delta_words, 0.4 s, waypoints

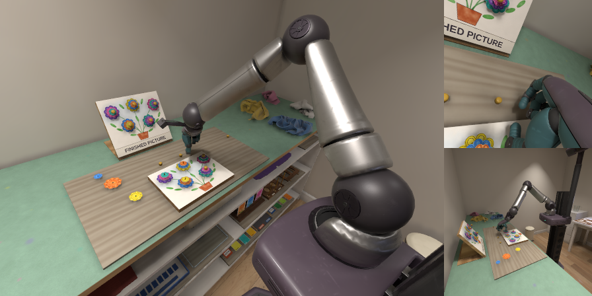R -102 476 678, 0 100 0, -22 0 97, 13, tips 17 27 106, 17 67 108, 6 44 74, -10 40 66, -21 39 59. Base. Camera 542, 5 56 83, 100 -9 0

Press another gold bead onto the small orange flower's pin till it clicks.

R left 30 down 9 away 30 cw 11 open 1t500500500i500500500m500500500r500500499l500500500 B500500500
